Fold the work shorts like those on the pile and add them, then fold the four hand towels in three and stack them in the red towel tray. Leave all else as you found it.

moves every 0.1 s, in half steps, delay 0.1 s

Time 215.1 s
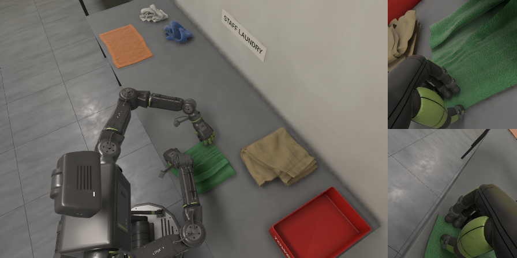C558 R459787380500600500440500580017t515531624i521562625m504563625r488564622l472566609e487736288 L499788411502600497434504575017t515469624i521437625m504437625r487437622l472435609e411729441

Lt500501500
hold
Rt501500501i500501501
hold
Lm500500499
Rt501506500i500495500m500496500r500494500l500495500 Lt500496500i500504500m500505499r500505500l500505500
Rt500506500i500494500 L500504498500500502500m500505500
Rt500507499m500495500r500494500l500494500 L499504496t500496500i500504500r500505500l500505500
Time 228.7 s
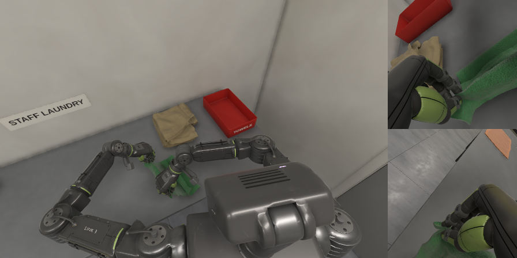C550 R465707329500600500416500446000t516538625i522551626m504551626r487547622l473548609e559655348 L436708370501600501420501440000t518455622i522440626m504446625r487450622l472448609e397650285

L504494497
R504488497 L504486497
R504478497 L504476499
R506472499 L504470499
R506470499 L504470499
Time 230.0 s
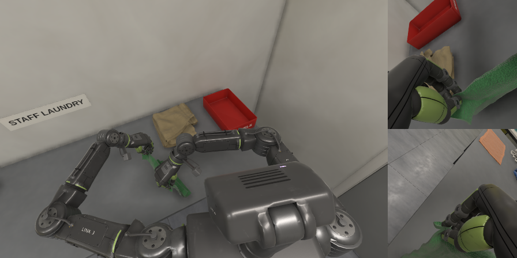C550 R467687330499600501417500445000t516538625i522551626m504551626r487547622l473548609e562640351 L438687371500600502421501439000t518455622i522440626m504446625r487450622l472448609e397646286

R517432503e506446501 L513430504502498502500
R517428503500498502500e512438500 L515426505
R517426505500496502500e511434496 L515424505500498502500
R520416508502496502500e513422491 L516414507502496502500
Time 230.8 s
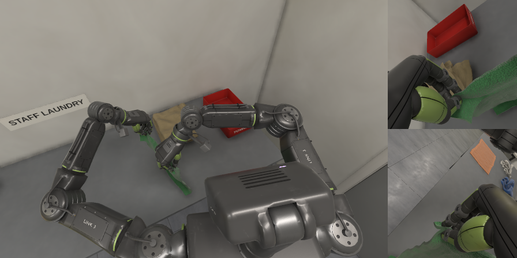C550 R474652335497600504419500442000t516538625i522551626m504551626r487547622l473548609e569612348 L443652376498600505423501436000t518455622i522440626m504446625r487450622l472448609e401636299

R528406527502496502500e506468489 L521406524503496504500
R531416531502496502500e506470489 L524416526502496502500
R533434530502496502500 L526432529502496502500
R533446532502496502500 L529444531503496504500
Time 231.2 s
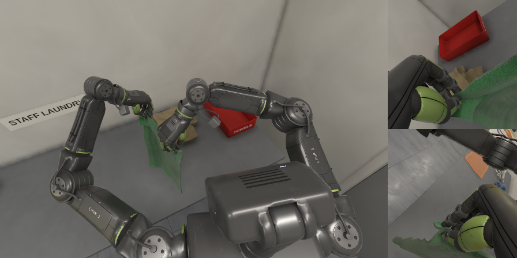C550 R480633342495600506421499439000t516538625i522551626m504551626r487547622l473548609e571606346 L448633382496600506425501434000t518455622i522440626m504446625r487450622l472448609e408628310

R536460538502496502500 L529460533503496504500
R539468541503496504500 L532468536505496503500
R541474543503496504500 L535472540505496503500
R544476544504496501500 L537474542505496503500
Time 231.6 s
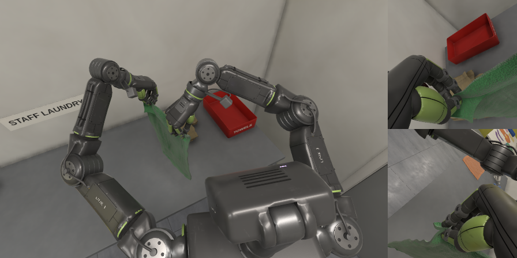C550 R487625351493599507423499437000t516538625i522551626m504551626r487547622l473548609e575605346 L454625390494599508427501432000t518455622i522440626m504446625r487450622l472448609e416622318

R544478546e512494498 L537478544503496504500
R542482547502498502500e510494498 L535480544503496504500
R540486545502496502500 L535484540
R539488543502496502500 L534486538504498501500i498521492
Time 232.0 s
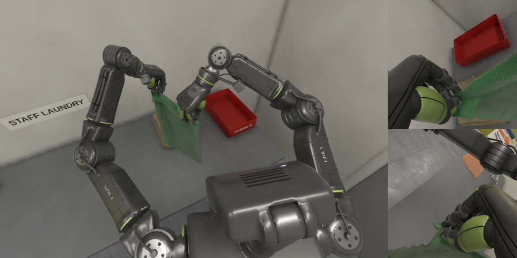C550 R496621362491599509424499435000t516538625i522551626m504551626r487547622l473548609e577605346 L461621400491599509429500430000t518455622i522440626m504446625r487450622l472448609e426617326

R534488538502498502500 L531488534504498501500
R534490536 L529492533502498502500
R531494533502498502500 L526492529502498502500l500501500
R528496529e499492496 L526492527502498502500
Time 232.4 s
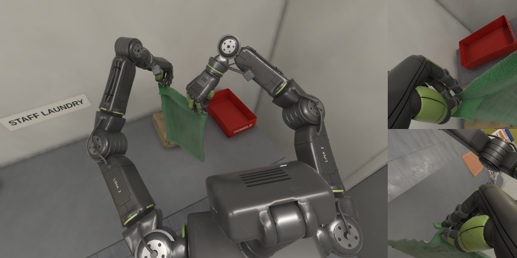C550 R502620370490599510425499434000t516538625i522551626m504551626r487547622l473548609e577605346 L467620408491599510430501429000t519456622i524441626m504447625r487450622l472448609e433614329

R526496525502498500500 L523494524502498502500
R523494524 L520496520502498502500
R520496520 L518496519
R520498518502500502500 L518496517
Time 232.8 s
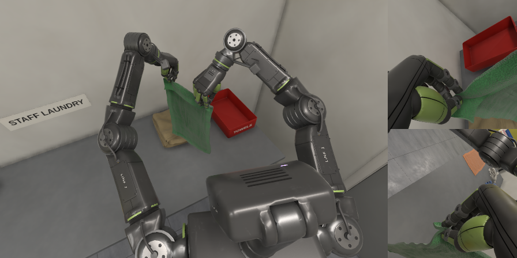C550 R508619377490599510426499433000t516538625i522551626m504551626r487547622l473548609e577604346 L472619414490599511431501428000t519456622i524441626m504447625r487450622l472449609e442611333

R514498509 L512498510
hold
hold
hold
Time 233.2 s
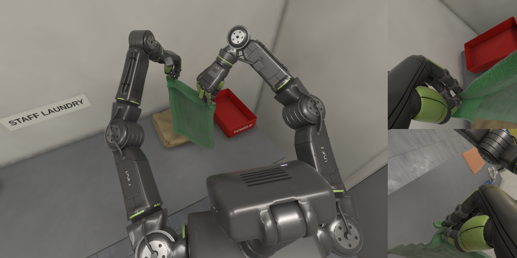C550 R510619380489599511426499433000t516538625i522551626m504551626r487547622l473548609e577604346 L474619417489599511431501428000t519456622i524441626m504447625r487450622l472449609e444610334

hold
hold
L503498495
hold
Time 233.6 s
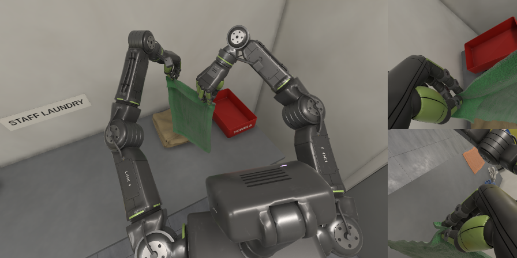C550 R510619380489599511426499433000t516538625i522551626m504551626r487547622l473548609e577604346 L473619417490599511431501428000t519456622i524441626m504447625r487450622l472449609e444610334

hold
hold
L501498496
hold
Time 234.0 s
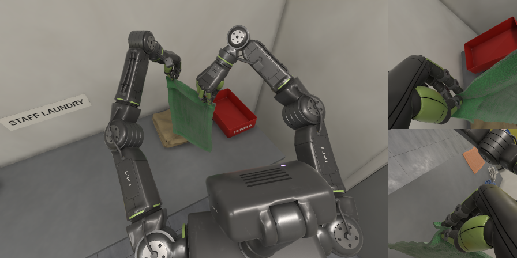C550 R510619380489599511426499433000t516538625i522551626m504551626r487547622l473548609e577604346 L474619416490599511431501428000t519456622i524441626m504447625r487450622l472449609e444610334

hold
hold
hold
hold
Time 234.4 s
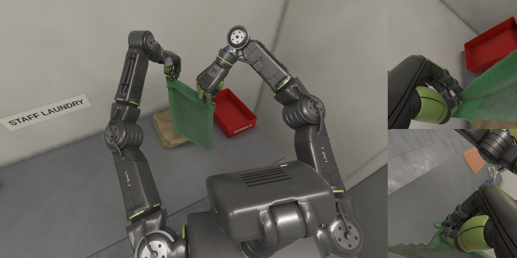C550 R510619380489599511426499433000t516538625i522551626m504551626r487547622l473548609e577604346 L473619416490599511431501428000t519456622i524441626m504447625r487450622l472449609e444610334

hold
R503500495
hold
hold
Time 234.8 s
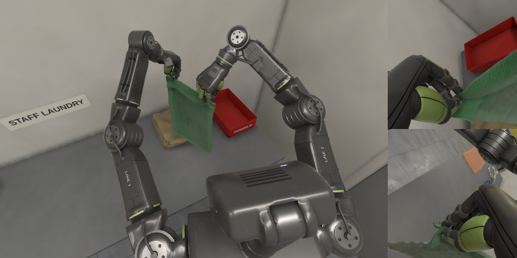C550 R510619380489599511426499433000t516538625i522551626m504551626r487547622l473548609e577604346 L473619416490599511431501428000t519456622i524441626m504447625r487450622l472449609e444610334

hold
hold
hold
hold
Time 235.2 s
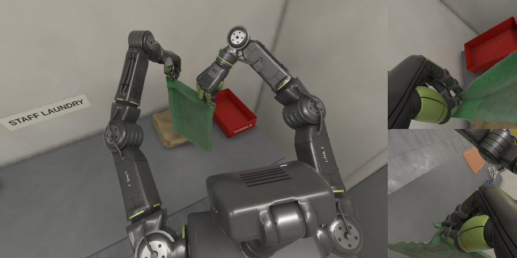C550 R510619380489599511426499433000t516538625i522551626m504551626r487547622l473548609e577604346 L473619416490599511431501428000t519456622i524441626m504447625r487450622l472449609e444610334

hold
hold
hold
hold
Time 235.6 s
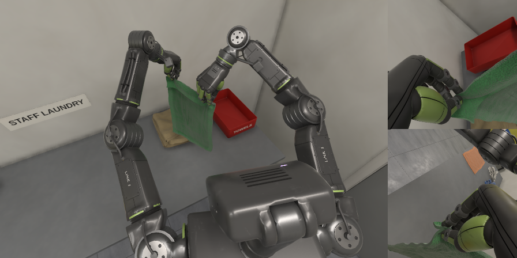C550 R510619380489599511426499433000t516538625i522551626m504551626r487547622l473548609e577604346 L473619416490599511431501428000t519456622i524441626m504447625r487450622l472449609e444610334

hold
hold
hold
hold
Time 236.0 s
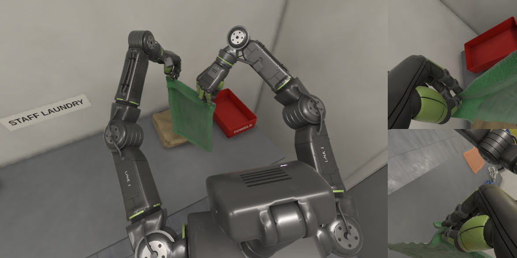C550 R510619380489599511426499433000t516538625i522551626m504551626r487547622l473548609e577604346 L473619416490599511431501428000t519456622i524441626m504447625r487450622l472449609e444610334

hold
hold
hold
B502500499
B506499496
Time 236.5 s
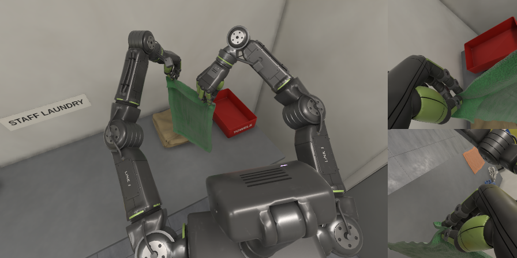C550 R510619380489599511426499433000t516538625i522551626m504551626r487547622l473548609e577604346 L473619416490599511431501428000t519456622i524441626m504447625r487450622l472449609e444610334

B513497492
B520495488
R507500505 L507502505 B527493484
B533491480
